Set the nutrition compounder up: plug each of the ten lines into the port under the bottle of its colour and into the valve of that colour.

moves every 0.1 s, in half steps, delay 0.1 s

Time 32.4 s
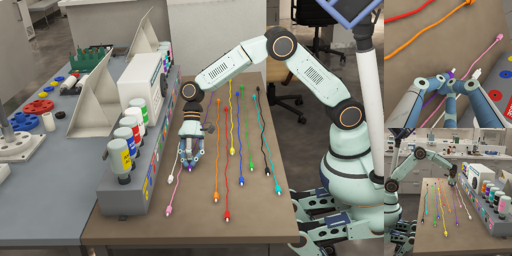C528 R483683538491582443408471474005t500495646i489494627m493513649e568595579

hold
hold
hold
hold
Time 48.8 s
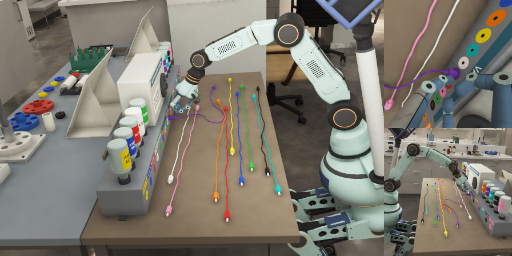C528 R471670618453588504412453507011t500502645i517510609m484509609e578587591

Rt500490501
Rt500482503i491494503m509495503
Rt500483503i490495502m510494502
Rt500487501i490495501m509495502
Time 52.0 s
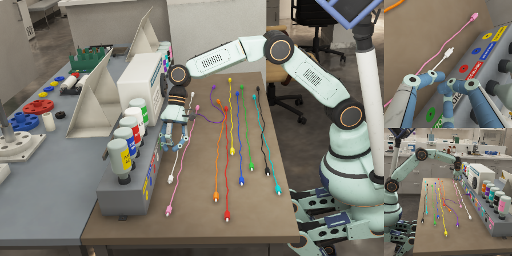C528 R467667536481584449407468483014t500485644i490494627m483510647e565598577

R495530448494490495500t500499501
R496538472496494495500
R499532489498498496500t500498501
R500516497500500497500t500498501
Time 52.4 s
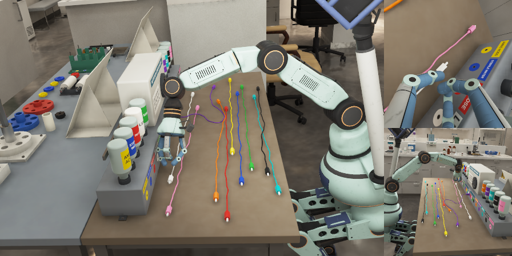C528 R466674526487582444407471479015t500484645i490494627m483510647e558605573

Rt500498501
Rt500498501
hold
R499506494t500499501
R499514482500502500500
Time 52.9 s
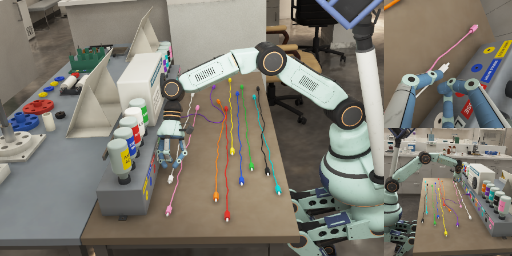C528 R466675525488582444406472479017t500481646i490494627m483510647e557606573

R498524476499504502500
R499530482499504502500
R500530490500504500500
R501524496
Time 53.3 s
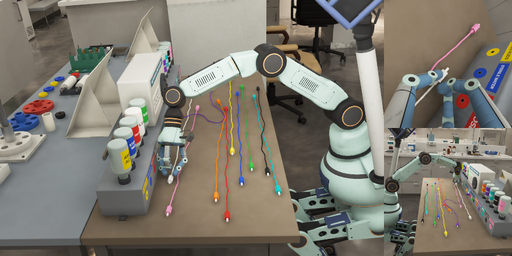C528 R466680521486582444406471481017t500481647i490494627m483510647e557607571

R500514500
R500506500
hold
R500500500
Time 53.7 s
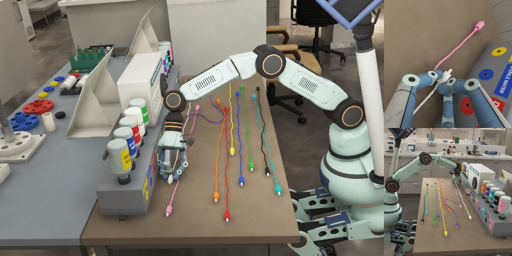C528 R466683521486582444406471482017t500481647i490494627m483510647e556608571

hold
Rt500511500m511493499
hold
hold
Rt500510498m512492496
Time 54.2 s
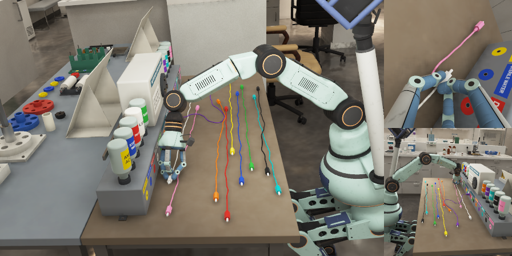C528 R466683521486582444406471482009t500487648i490494627m489508648e556608571

Rt500514495m515489493
Rt500517493
Rt500518490
Rt500518489m512487492
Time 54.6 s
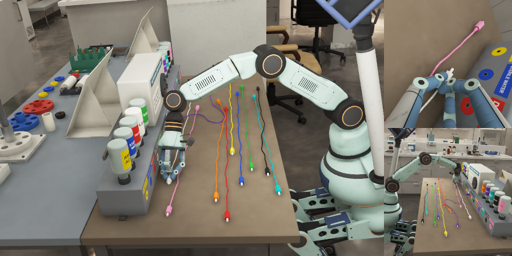C528 R466683521486582444406471482006t500492648i490494627m492511649e556608571

Rt500515488
hold
hold
hold
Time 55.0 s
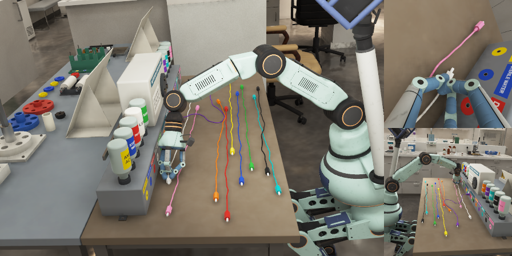C528 R466683521486582444406471482005t500494645i489494626m494513649e556608571

R500498500
R500486500500500503500
R500474500500502503500
R500468500503514500500
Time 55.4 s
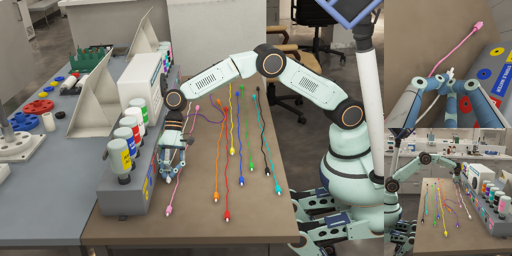C528 R465681521485582444406470482005t500494645i489494626m494513649e557607571

R500468500505526494500
R503470500507534490500
R505476504509534489500
R505480504507536490500
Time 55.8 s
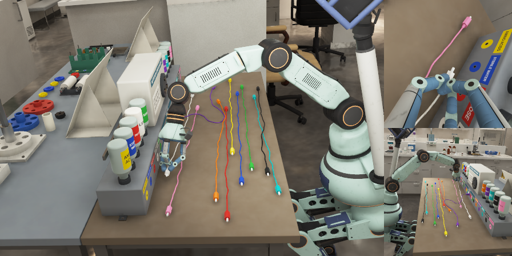C528 R466675521479585451403476500005t500494644i489494626m495514648e561602570

R505482506507538490500
R507484508506538492500
R507488510505536494500
R507490510505538494500
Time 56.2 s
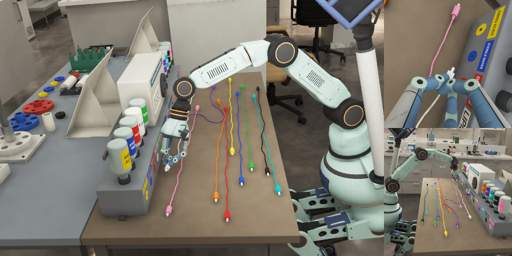C528 R467671523473589462405481525005t500495644i489494626m495514648e565598569

R507492510503538492500
R509494512502538494500
R509494512502538497500
R509496512501538498500
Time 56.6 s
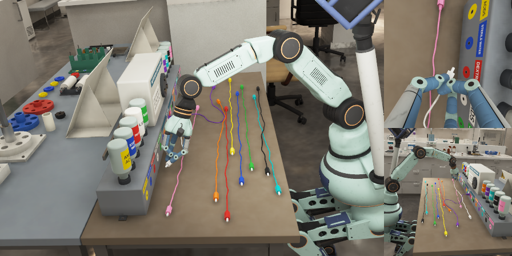C528 R468670526467591473415485551005t500495644i489494626m495514648e569595569

R509496512500538500500
R509498514497538500500
R510496513497538500500
R510498513497538500500
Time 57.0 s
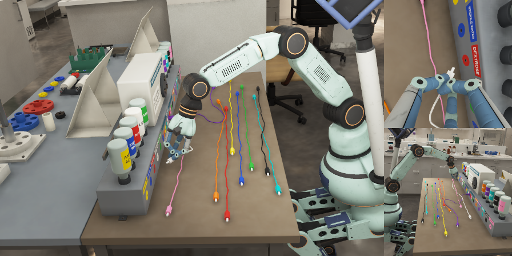C528 R470669529461590483433485573005t500495644i489494626m495514648e573591569

R509500514496538502500
R509500514495538504500
R509500514494538505500
R508500516492538507500
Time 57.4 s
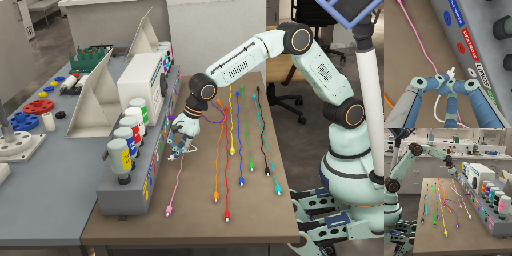C528 R472669533456589492457487589005t500495644i489494626m496514648e576589569

R508500519492538507500
R507502520491536508500
R501504521491534508500
R489510521492532507500
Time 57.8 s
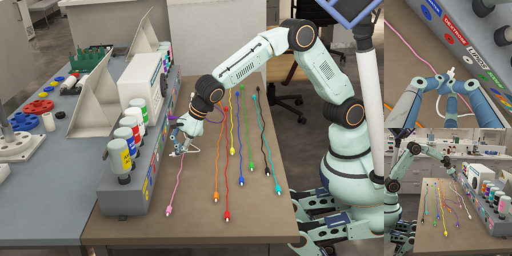C528 R473669537450586498480490598005t500495644i489494626m496514648e580587570

R474518521492528507500
R462522514496516505500
R461520508499508502500
R476514502
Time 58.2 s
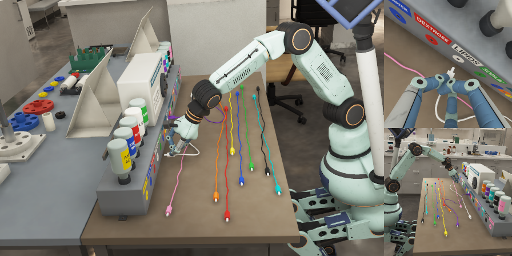C528 R467673541446584505500495600005t500495644i489494626m496514648e577589569

hold
R500498500500500503500
hold
hold
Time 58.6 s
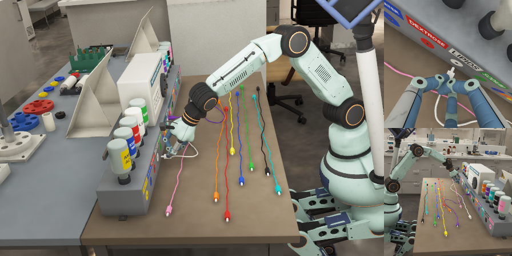C528 R465674541446584505501495600005t500495644i489494626m496514648e574591568

hold
R496500499500502497500
R490502500500504497500
R489502501500504497500
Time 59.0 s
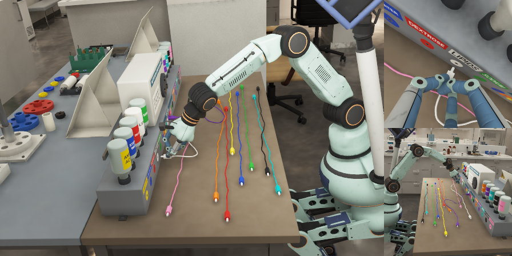C528 R464674541447584505502495600005t500495644i489494626m496514648e574591568

R489502501500504497500
R489500501
R492502501
R494504501501500508500
